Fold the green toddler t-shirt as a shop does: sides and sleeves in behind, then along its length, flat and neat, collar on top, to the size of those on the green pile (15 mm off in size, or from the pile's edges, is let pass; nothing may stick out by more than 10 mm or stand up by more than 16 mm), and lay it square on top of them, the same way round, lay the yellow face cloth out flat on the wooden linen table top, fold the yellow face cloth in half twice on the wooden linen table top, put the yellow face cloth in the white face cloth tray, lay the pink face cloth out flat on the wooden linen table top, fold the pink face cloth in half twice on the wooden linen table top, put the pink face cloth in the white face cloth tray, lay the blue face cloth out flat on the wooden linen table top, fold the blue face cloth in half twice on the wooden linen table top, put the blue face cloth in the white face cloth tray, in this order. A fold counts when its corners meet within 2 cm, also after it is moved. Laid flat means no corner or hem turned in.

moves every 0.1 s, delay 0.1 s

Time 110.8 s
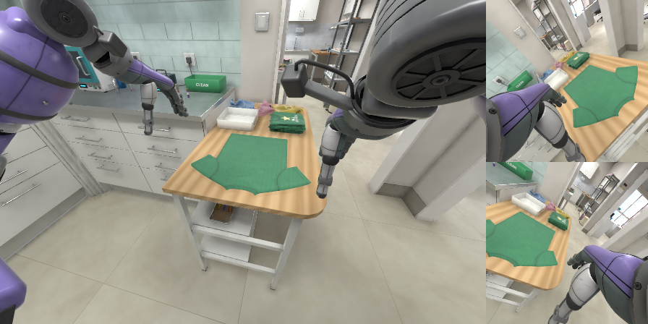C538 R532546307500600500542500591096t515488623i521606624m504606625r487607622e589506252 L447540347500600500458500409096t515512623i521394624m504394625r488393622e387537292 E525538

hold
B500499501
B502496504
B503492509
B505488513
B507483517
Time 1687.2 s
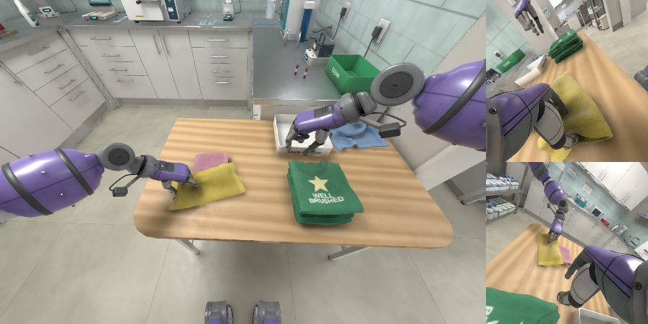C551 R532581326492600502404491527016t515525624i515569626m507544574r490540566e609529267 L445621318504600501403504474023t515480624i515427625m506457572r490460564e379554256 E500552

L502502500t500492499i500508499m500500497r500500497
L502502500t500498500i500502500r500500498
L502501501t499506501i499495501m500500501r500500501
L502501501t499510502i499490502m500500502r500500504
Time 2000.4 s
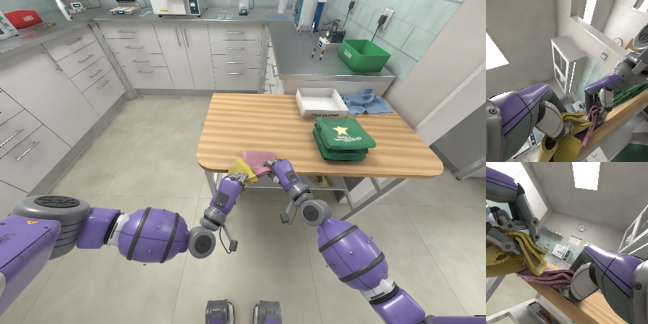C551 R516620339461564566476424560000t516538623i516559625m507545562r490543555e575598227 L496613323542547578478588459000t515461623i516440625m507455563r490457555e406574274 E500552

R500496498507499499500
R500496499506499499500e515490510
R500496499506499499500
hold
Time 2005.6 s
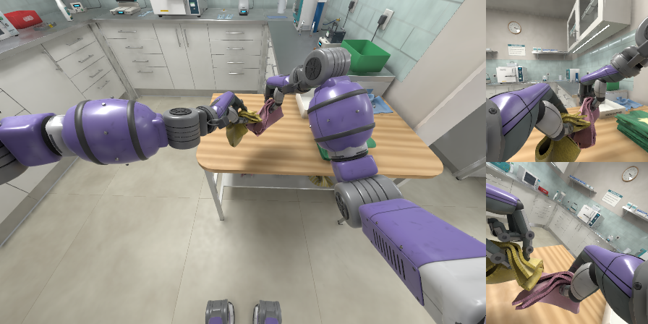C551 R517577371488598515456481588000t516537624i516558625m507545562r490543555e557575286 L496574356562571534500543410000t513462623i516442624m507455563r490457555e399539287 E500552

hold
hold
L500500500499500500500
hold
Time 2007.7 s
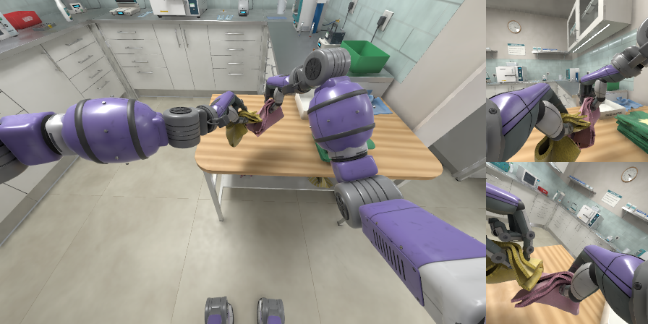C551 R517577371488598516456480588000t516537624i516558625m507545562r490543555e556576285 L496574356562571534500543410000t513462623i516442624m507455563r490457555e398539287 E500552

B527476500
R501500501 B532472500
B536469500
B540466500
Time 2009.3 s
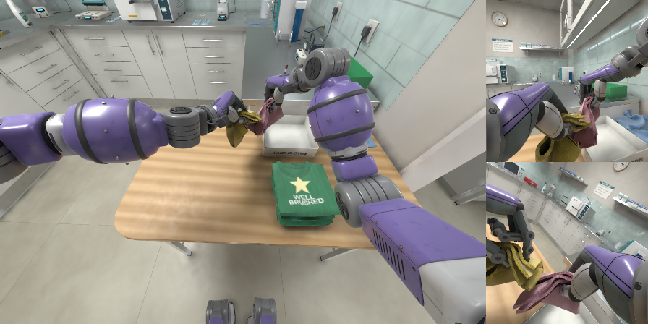C551 R517577371488598516456481588000t516537624i516558625m507545562r490543555e555575284 L496575356562571533500542409000t513462623i516442624m507455563r490457555e397539286 E500552

B513489500
B507494500
hold
hold
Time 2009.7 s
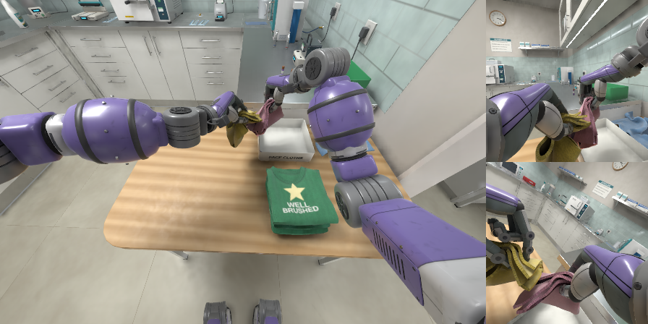C551 R517577371488598516456481588000t516537624i516558625m507545562r490543555e556575285 L496575356562571533500542409000t513462623i516442624m507455563r490457555e398539287 E500552

hold
hold
hold
hold
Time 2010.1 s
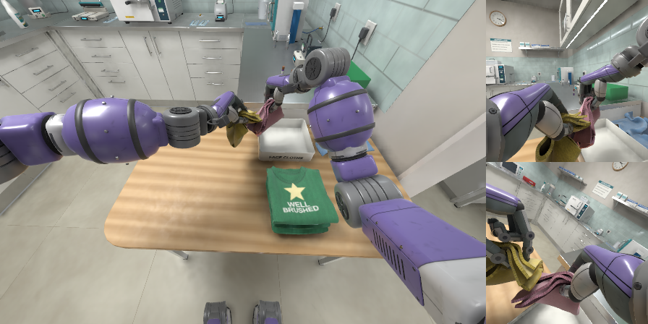C551 R517577371488598516456481588000t516537624i516558625m507545562r490543555e557575286 L496574356562571533500542409000t513462623i516442624m507455563r490457555e399539287 E500552

hold
hold
hold
R499501503 L499501503
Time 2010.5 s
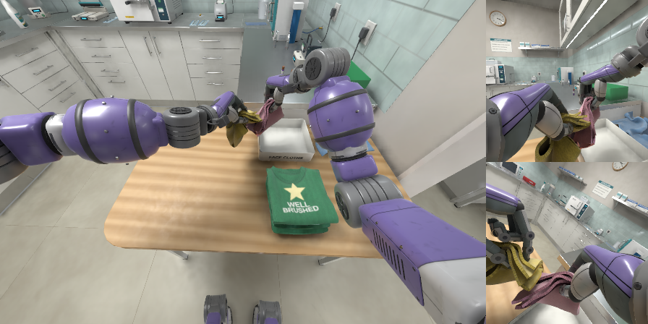C551 R517577371488598516456481588000t516537624i516558625m507545562r490543555e557575286 L496574356562571533500542409000t513462623i516442624m507455563r490457555e399539287 E500552

R498502506e503495503 L498502506
R497503509e505493505 L498503509
R498504511e504492505 L498504511
R498505512 L497505512
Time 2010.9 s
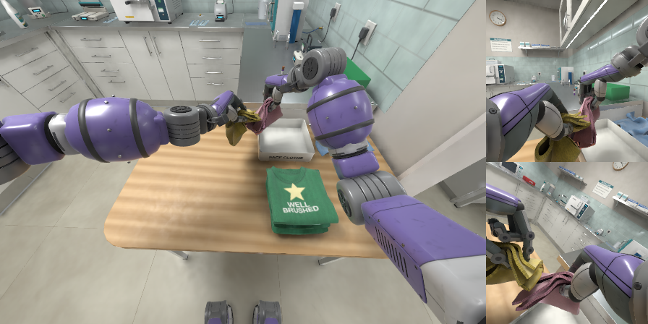C551 R516578374488598516456481588000t516537624i516558625m507545562r490543555e557574287 L496575358562571533500542409000t513462623i516442624m507455563r490457555e399539288 E500552

R497504513 L496505513
R496506514 L497505514
R496505515e498491507 L497505515
R496505516e502488508 L496505516
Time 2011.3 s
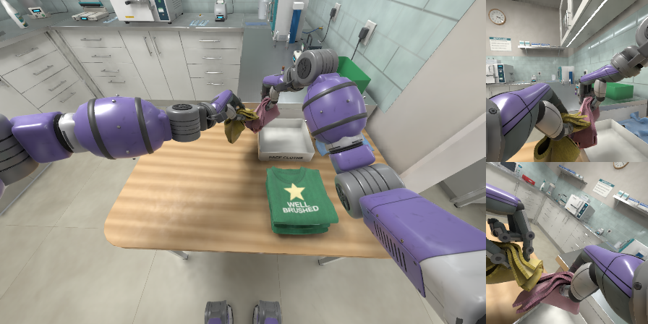C551 R515580379488598515456481588000t516537624i516558625m507545562r490543555e556571289 L494578364562571533500542409000t513462623i516442624m507455563r490457555e401540289 E500552

R497506516e501488508 L496506516
R496506516e498487508 L496506517
R496506516e498486508 L496506516500499500500
R496506517e495486508 L496506517
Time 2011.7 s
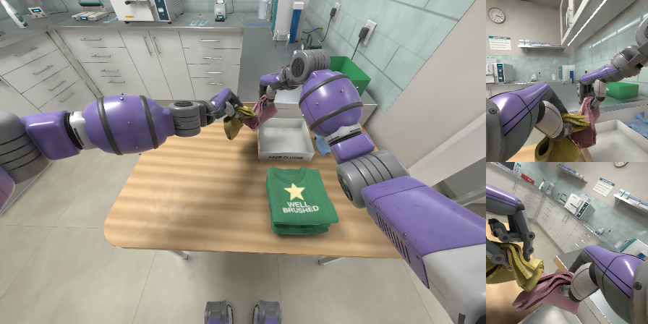C551 R513582386488598515456481588000t516537624i516558625m507545562r490543555e556566293 L493580370562571533500542409000t513462623i516442624m507455563r490457555e403541290 E500552

R496506517 L496506516
R495505515 L496506516
R496505515 L496505515
R496506514 L497505514
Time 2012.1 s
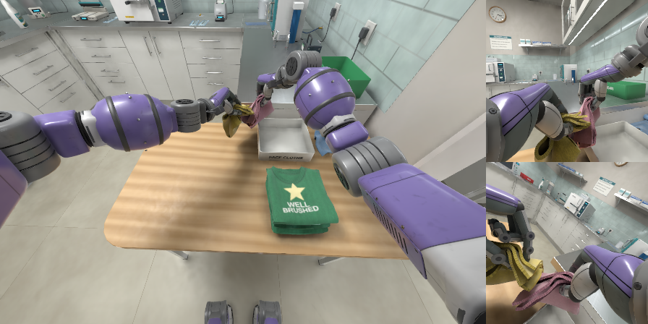C551 R512585393488598515456481588000t516537624i516558625m507545562r490543555e553560296 L491583377562571534501542409000t513462623i516442624m507455563r490457555e406542292 E500552

R497505514 L497505513
R497505513 L496505513
R497503511 L497504511
R497503510 L497503510
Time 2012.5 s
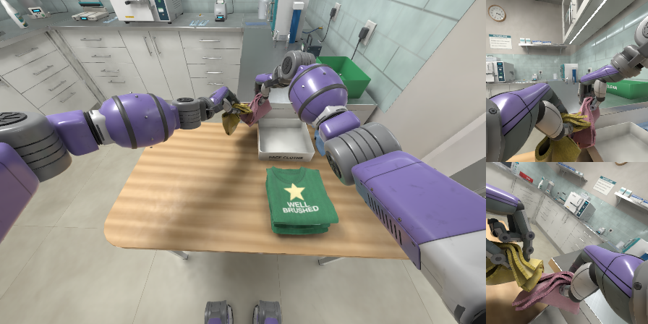C551 R510587398488598515456481588000t516537624i516558625m507545562r490543555e547555299 L490584383562571534501542409000t513462623i516442624m507455563r490457555e409544293 E500552

R498503508 L498503508
hold
hold
R500500500 L500500500
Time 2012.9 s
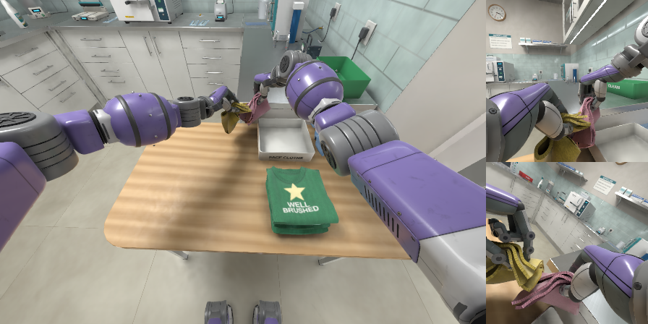C551 R510588401488598516456481588000t516537624i516558625m507545562r490543555e544550301 L489585385562571534501542409000t513462623i516442624m507455563r490457555e411544294 E500552

hold
hold
hold
hold
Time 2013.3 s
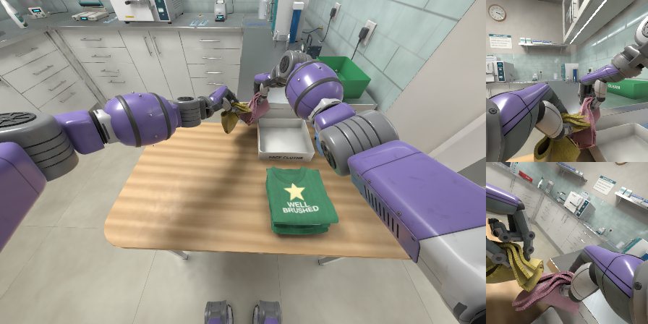C551 R510588401488598516456481588000t516537624i516558625m507545562r490543555e543550301 L489586385562571534501542409000t513462623i516442624m507455563r490457555e411544294 E500552

hold
hold
hold
hold
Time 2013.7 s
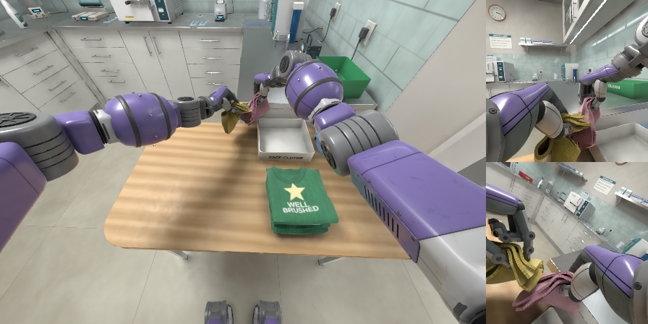C551 R510588401488598516456481588000t516537624i516558625m507545562r490543555e543550301 L489586385562571534501542409000t513462623i516442624m507455563r490457555e411544294 E500552

hold
hold
hold
hold
